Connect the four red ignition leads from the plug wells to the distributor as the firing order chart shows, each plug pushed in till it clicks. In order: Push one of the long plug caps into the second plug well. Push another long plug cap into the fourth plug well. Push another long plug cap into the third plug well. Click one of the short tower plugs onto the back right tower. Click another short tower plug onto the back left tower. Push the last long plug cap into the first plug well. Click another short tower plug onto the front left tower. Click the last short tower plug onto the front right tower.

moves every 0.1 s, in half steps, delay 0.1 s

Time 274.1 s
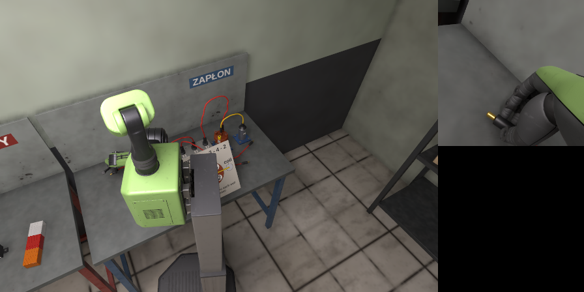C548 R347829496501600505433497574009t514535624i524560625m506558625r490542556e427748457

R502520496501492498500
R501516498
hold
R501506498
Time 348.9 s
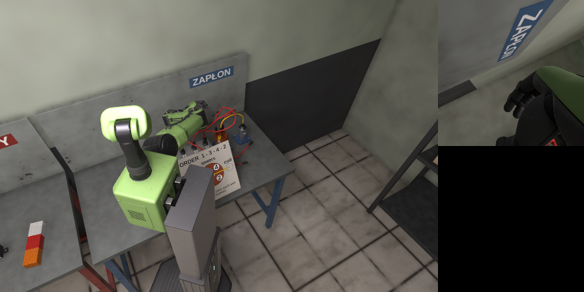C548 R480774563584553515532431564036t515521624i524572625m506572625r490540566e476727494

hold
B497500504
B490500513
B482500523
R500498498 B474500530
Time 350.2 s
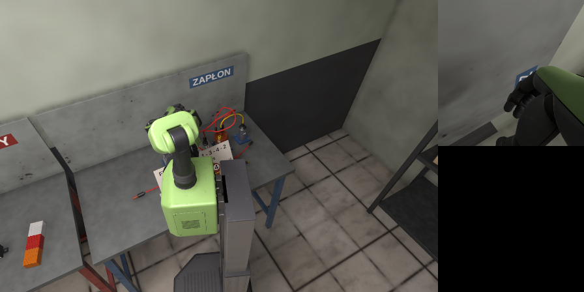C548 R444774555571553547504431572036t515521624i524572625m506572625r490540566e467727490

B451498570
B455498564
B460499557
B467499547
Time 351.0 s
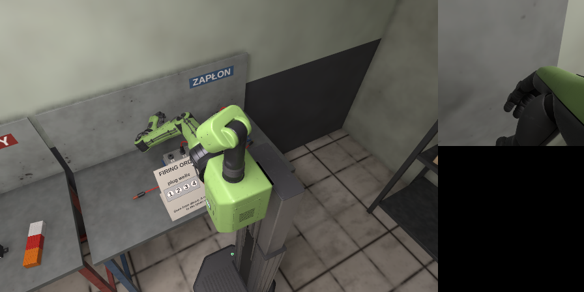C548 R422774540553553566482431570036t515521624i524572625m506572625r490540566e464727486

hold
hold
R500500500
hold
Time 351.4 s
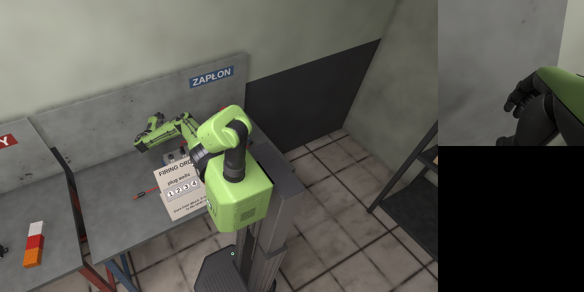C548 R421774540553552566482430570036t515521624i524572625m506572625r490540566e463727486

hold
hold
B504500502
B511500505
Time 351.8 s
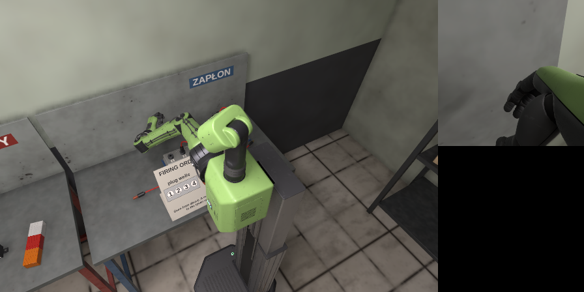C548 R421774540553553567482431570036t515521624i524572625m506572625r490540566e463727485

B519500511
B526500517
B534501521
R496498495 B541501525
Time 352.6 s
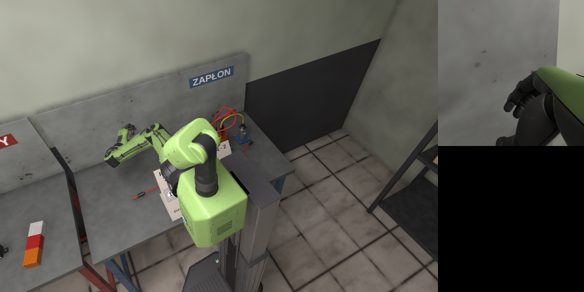C548 R380774515545553572474431567036t515521624i524572625m506572625r490540566e428727465

B565502535
B567503538
B569503539
B571503538
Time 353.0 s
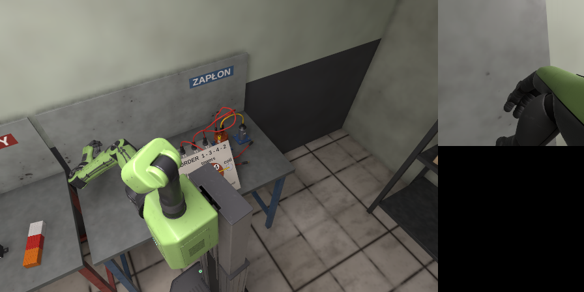C548 R336774480536553577466431563036t515521624i524572625m506572625r490540566e386727433

R501498497 B571503537
B569503537
B567502536
B565502535
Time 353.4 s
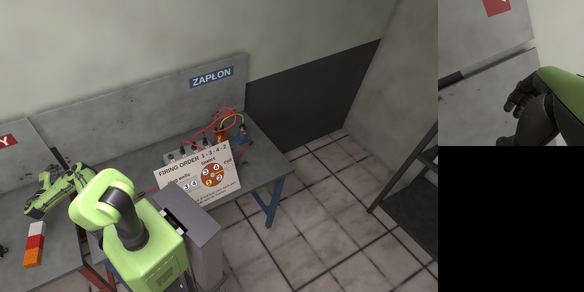C548 R303774446528553580459431560036t515521624i524572625m506572625r490540566e361727409

B562502534
B557502532
B552502528
B547502525
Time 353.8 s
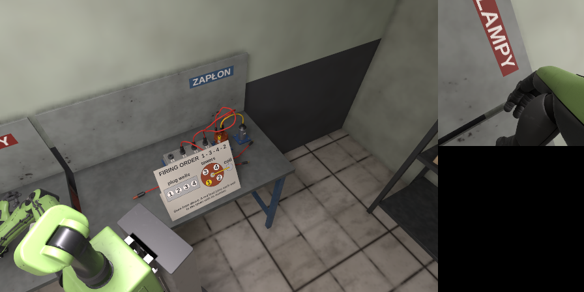C548 R273774409519553583453431555036t515521624i524572625m506572625r490540566e335727378

B540501521
R503500503 B533501517
R503500505 B526501514
B519501510
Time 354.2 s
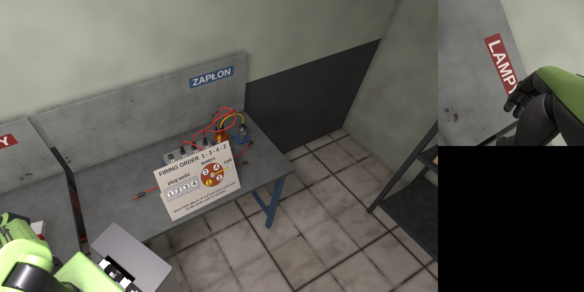C548 R254774381513553584449431551036t515521624i524572625m506572625r490540566e317727353

B511501505
B504500501
B501500495
B501500488
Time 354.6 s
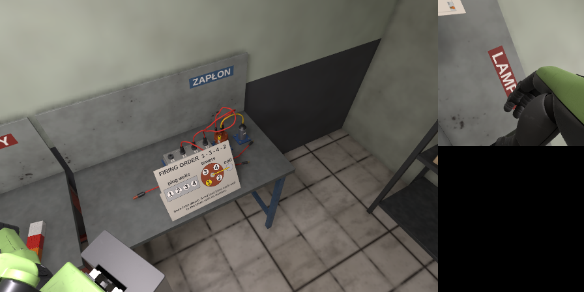C548 R251774375512552584449431551036t515521624i524572625m506572625r490540566e315727350

B503500480
R500500500 B504500471
B506500463
B507500456
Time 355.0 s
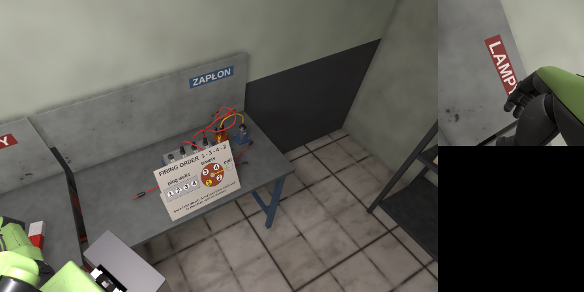C548 R257774387518552583453430554036t515521624i524572625m506572625r490540566e320727358

B508500448
R502500501 B508500442
B510500436
R501500502500500500500 B511500431
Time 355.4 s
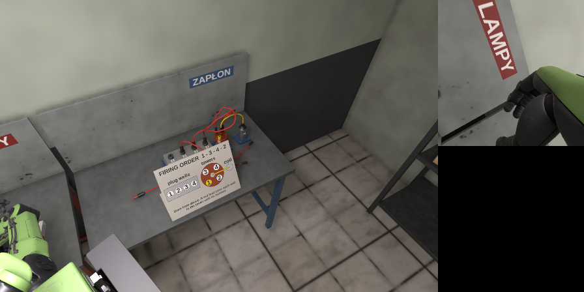C548 R273774410531552579462430561036t515521624i524572625m506572625r490540566e331727371

B511500426
B511500423
B512499420
B513499417
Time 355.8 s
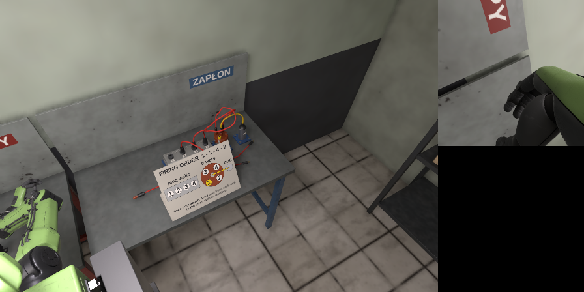C548 R295774433546552572474431567036t515521624i524572625m506572625r490540566e343727383

B513499416
B512499416
B512499416
B513499418
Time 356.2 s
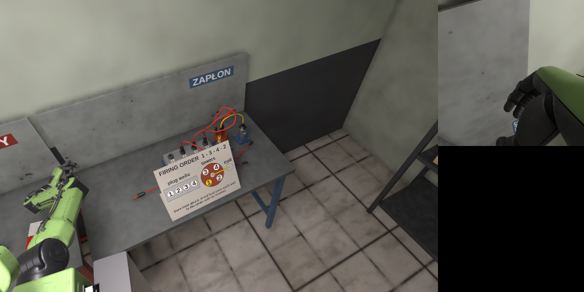C548 R336774458564552556494431572036t515521624i524572625m506572625r490540566e370727398

B512499421
B511499424
B511499428
B511500433
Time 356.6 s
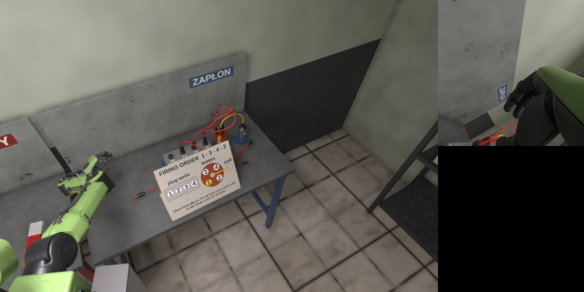C548 R369774469574552542509431571036t515521624i524572625m506572625r490540566e388727402

B510500438
B508500443
B507500450
R501498498 B507500458
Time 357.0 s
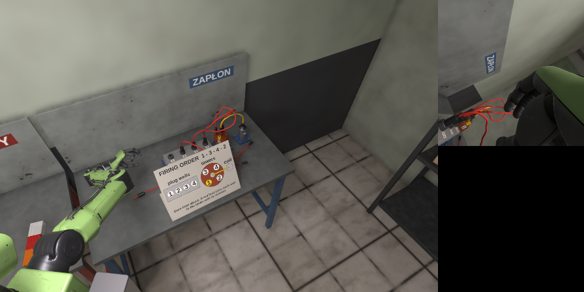C548 R401774473581552527522431568036t515521624i524572625m506572625r490540566e406727403

R499498498 B506500466
B504500474
B503500482
R498498500 B502500491
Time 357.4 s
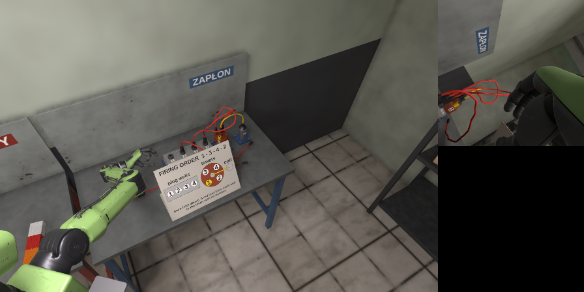C548 R419774472583552518530431565036t515521624i524572625m506572625r490540566e417727402

hold
hold
R495516505497492504500 B500500500
R490532511494484509500
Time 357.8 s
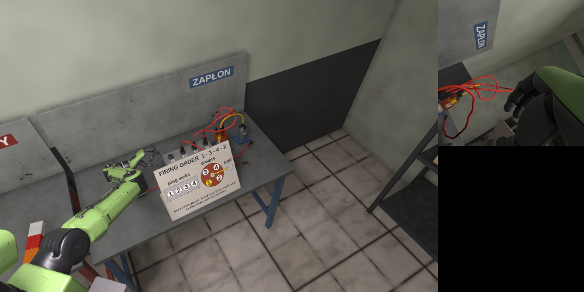C548 R422774472583553517531431565036t515521624i524572625m506572625r490540566e419727402

R486546514492480513500
R479552517491474517500
R473554518491472519500
R469552515491472519500
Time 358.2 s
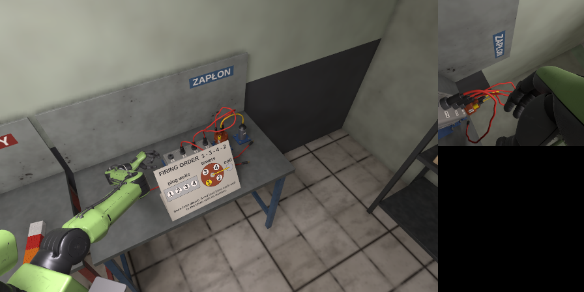C548 R419783475575561525527437573036t515521624i524572625m506572625r490540566e421728401

R467548515491472519500
R467546513489472518500
R466542510489472518500
R464540508489470518500
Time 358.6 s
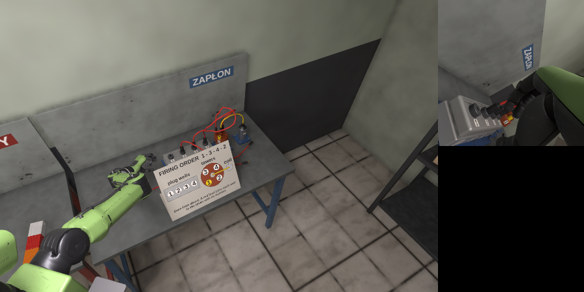C548 R411795479559573534518447583036t515521624i524572625m506572625r490540566e422729400

R463536506489470518500
R463534502489472518500
R466534498487472518500
R466532494485472518500
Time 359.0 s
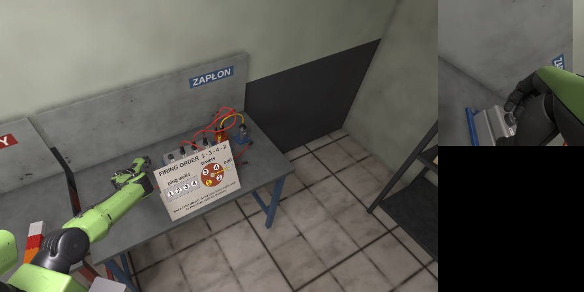C548 R402804480538584538504457590036t515521624i524572625m506572625r490540566e425726400

R469530491485474516500
R472530487483474515500
R475530482481474515500
R479528478482474513500
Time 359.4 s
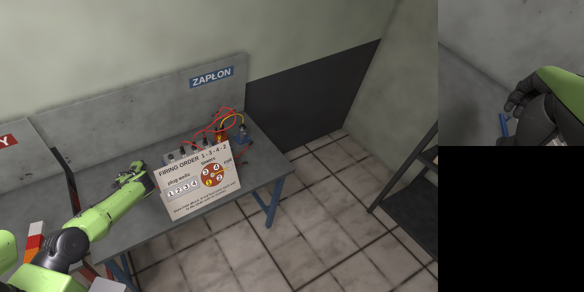C548 R394811478520592533490468594036t515521624i524572625m506572625r490540566e427724400

R484528473480474513500
R489528468478476512500
R496528463476476512500
R503526460476478510500
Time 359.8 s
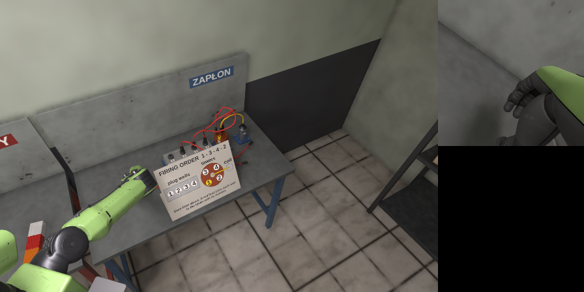C548 R391817472507597523476480595036t515521624i524572625m506572625r490540566e428722400

R511524459476480508500
R515522460478484509500
R514516466481488507500
R513512474487490504500
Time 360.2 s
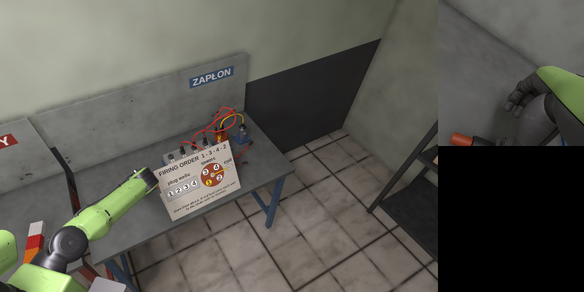C548 R392823462497600504462495592036t515521624i524572625m506572625r490540566e431720400

R509506485494494501500
hold
hold
hold
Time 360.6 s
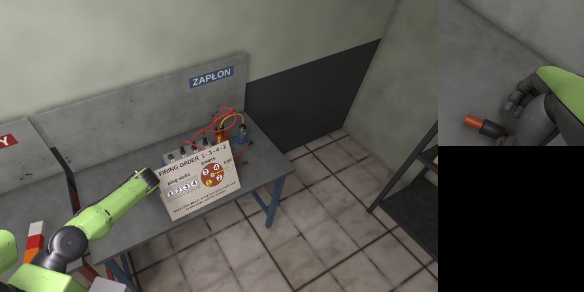C548 R394825459496600499458499591036t515521624i524572625m506572625r490540566e431719400

hold
R498512498501504506500
R498526498502506511500
R500534498502506511500
R500532498503508509500
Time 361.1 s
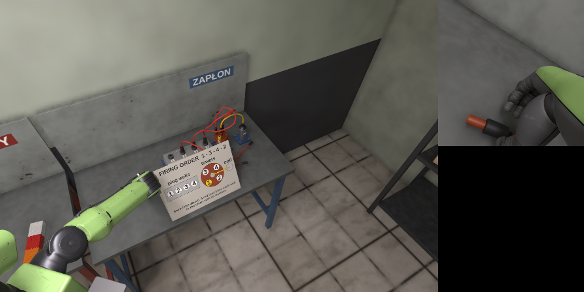C548 R393827459492600500461497592036t515521624i524573625m506572625r490540566e432724397

R498526500503508507500
R498520500501506504500
R500510500
hold
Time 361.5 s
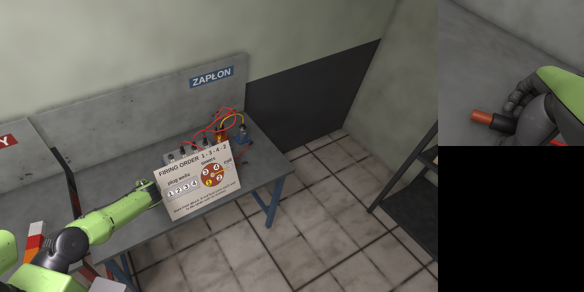C548 R393833458487599502466494594036t515521624i524573625m506572625r490540566e432733392

hold
hold
Rt500505500i500495500m500495500
hold
Ri500495500m500495500
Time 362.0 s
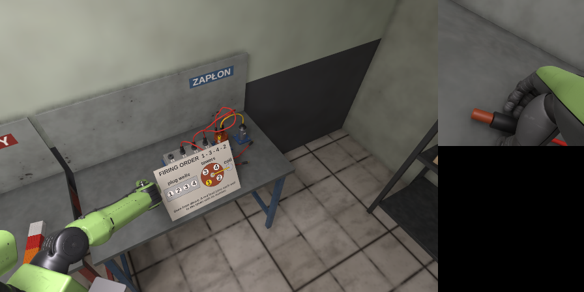C548 R393833458487599502466494594033t515522624i524570625m506570625r490540566e432733392

Rt500504500i500495500m500495500
Rt500504500i500495500m500495500
Rt500504500i500495500m500495500
Rt500504500i500495500m500495500
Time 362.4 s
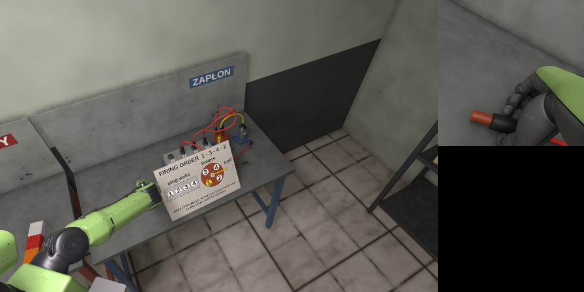C548 R393833458487599502466494594023t515526624i524565625m506565625r490540566e432733392

Rt499500500i500495500m501500500
Ri500495500
Ri500495500m500501499
Rt500507499i499498499m499496499
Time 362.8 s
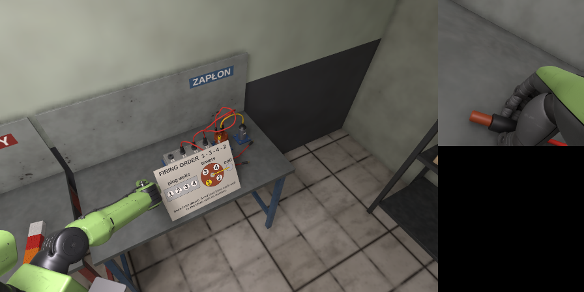C548 R393833458487599502466494594020t515527625i524560626m507564626r490540566e432733392

Rt501516496i498495497m499492497r500500498
Rt502524493i498491496m499488496r500500497
Rt503525492i498489496
R500498502t502523492r500500497
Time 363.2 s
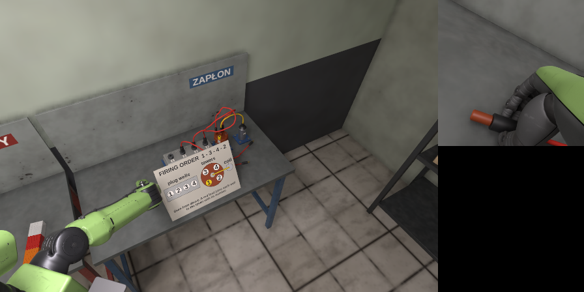C548 R393833458487599502466494594016t515529624i524559625m506562625r490540564e432733392

R501490504500498498500m500489495r500500497
R501480504501496496500
R501472504499496494500r500500497
R500468502497496493500
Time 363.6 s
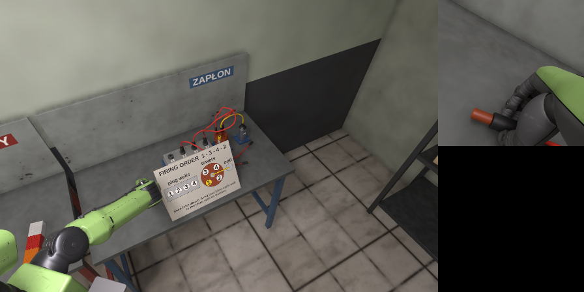C548 R394831459489599502464494593016t515529624i523559625m506562625r490541561e433731394

R496470497497494493500
R497480495497494493500r500501498
hold
hold
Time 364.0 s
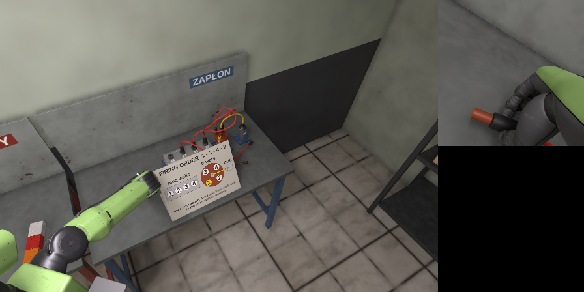C548 R393825459494600499460498592016t515529624i523559625m506562625r490541558e432721399

R500498500r500501499
hold
R499496504503500496500t502528489i498485494m499486493r500501499
R500492512510502489500t503530488m499485493r500501499
R501486520517502485500
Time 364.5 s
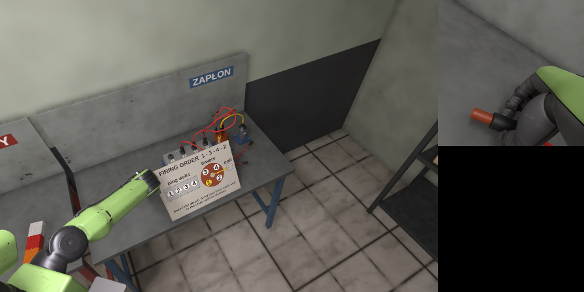C548 R393825460496600501461497592016t515530624i524559625m506562625r490542556e431720399

R500482526522504479500
R502478527524506476500
R504474523524508476500
R507472521524508476500
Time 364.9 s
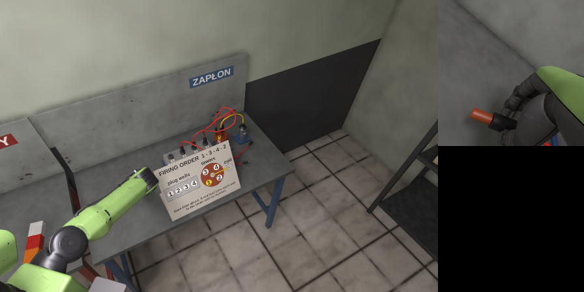C548 R394821465510598515462490592015t515530624i525559625m506562625r490543556e430719400

R509470520525510474500
R509468518523512473500
R511466516522514475500
R513462518520516475500
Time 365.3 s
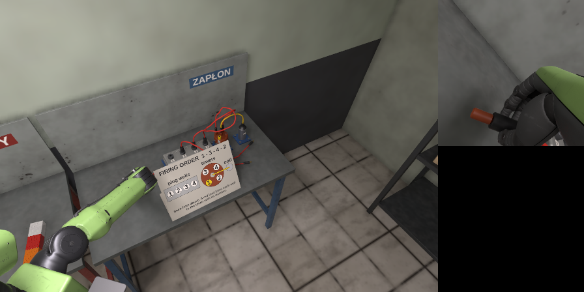C548 R397815470530590531466480592015t516530624i525559625m506562625r490543556e428720401

R511458518520516477500
R511456520518518477500
R513452520516522476500
R515450521514524476500
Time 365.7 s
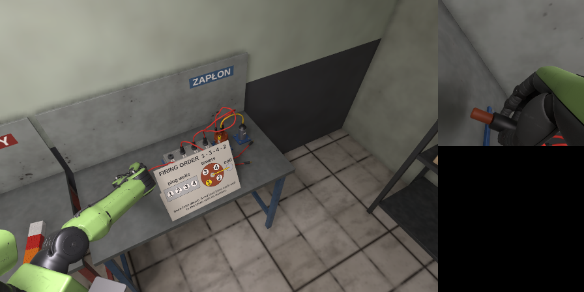C548 R400805475550578538474472592015t516530624i525559625m506562625r490543556e426723401

R514446523512524476500
R516444523508526477500
R516444523504528478500
R516442523501530480500
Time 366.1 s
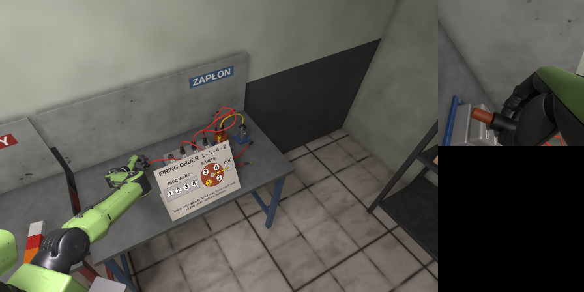C548 R404794480569564533486467593015t516530624i525559625m506562625r490543556e421727401

R518438523497530481500
R520434524492530485500
R522430524488530488500
R522426526485530491500
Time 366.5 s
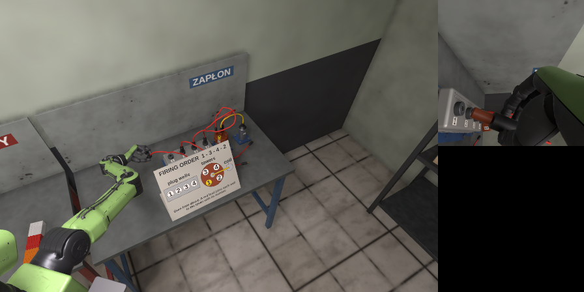C548 R409781485583555513504471596015t516530624i525559625m506562625r490543556e412729403

R524422524480526497500
R527422523477522502500
R525424518478518509500t502530488i496484494
R522438512482512511500
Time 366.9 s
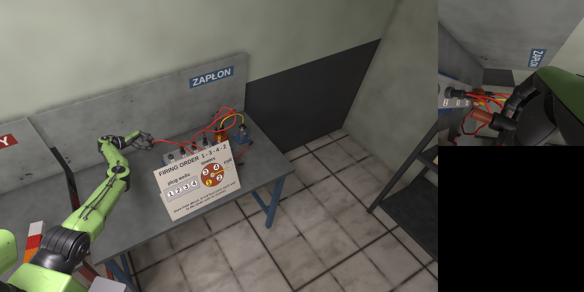C548 R415762490583554485525488596015t516530624i525559625m506562625r490543556e400722408

R521452510486508510500
R513472506491504507500
R506486503496500501500
hold
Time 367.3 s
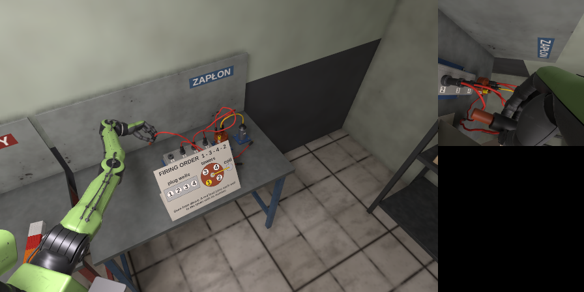C548 R418754491578557475531499595016t515530624i524559625m506562625r490543556e397716410

hold
hold
hold
hold
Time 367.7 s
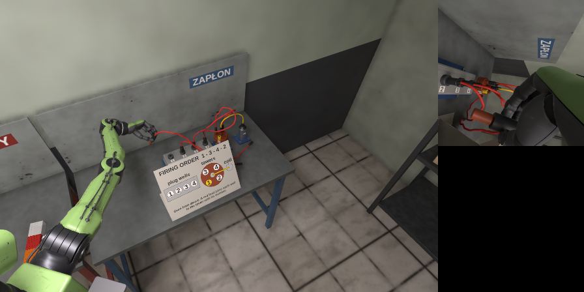C548 R418753491579557476530499595016t515530624i524559625m506562625r490543556e397716410

hold
R498502498
R500508498e500510500
R500518500e500520500
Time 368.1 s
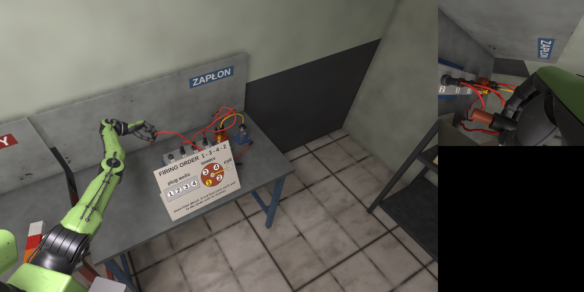C548 R418754491579557476530499595016t515530624i524559625m506562625r490543556e397717410

R500528500e500530500
R500536500e500536500
R500544500e500542500
R500552498e498548500
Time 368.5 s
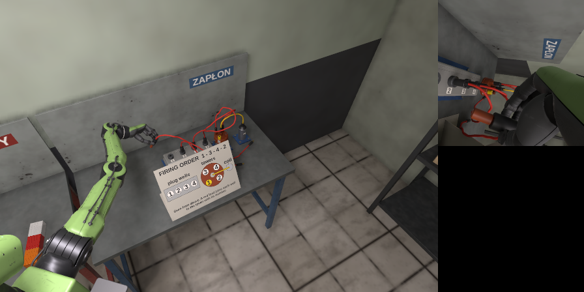C548 R418761491579557476530499595016t515530624i524559625m506562625r490543556e397723410

R498550498e498546500
R498544500e500542500
R500542500e500542500
R500542500e500542500
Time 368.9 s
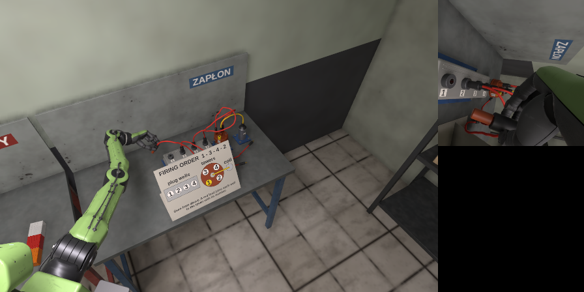C548 R418772491579557476530499595016t515530624i524559625m506562625r490543556e397733410

R500542500e500542500
R500542500e500542500
R500542500e500542500
R500542500e500542500
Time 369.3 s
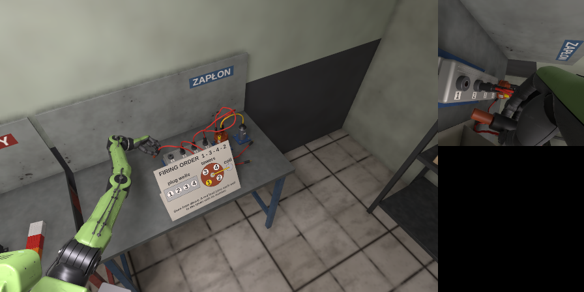C548 R418782491579557476530499595016t515530624i524559625m506562625r490543556e397743410

R500544500e500544500
R498544500e500544500
R498544500e500544500
R500542500e500542500
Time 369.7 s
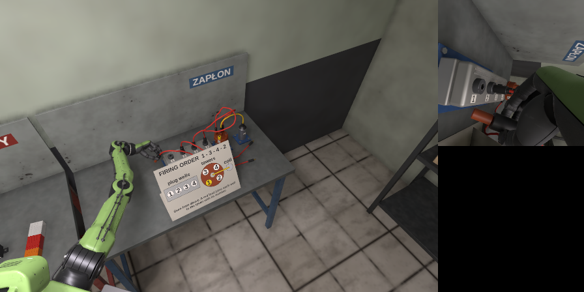C548 R418792491579557476530499595016t515530624i524559625m506562625r490543556e397753410

R500544500t502529488i497484493m500484492e500544500
R500542500e500542500
R500544500e500544500
R500544500e500544500
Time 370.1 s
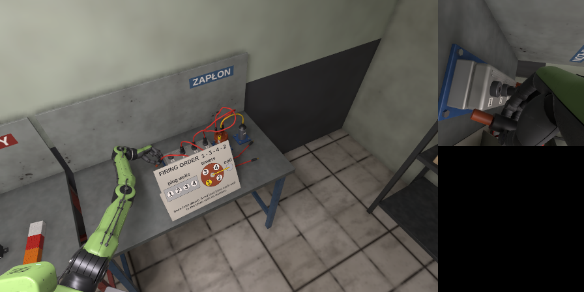C548 R418802491579557476530499595015t515529624i524558625m507561625r490543556e397763410

R500540498t502530488i497485494m498485493e500542500
R498530498e500536502
R498520500e500526502
R500510500
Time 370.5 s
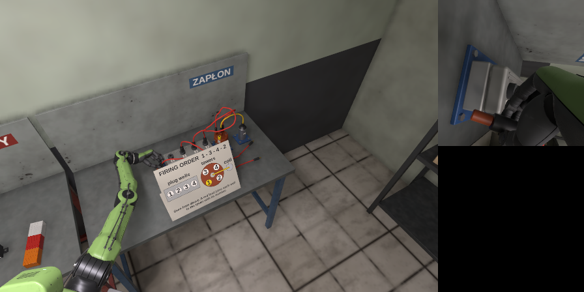C548 R418810491579557476530499595016t514529624i523558625m507562625r490543556e397772410

hold
hold
hold
hold
R503484505501496494500
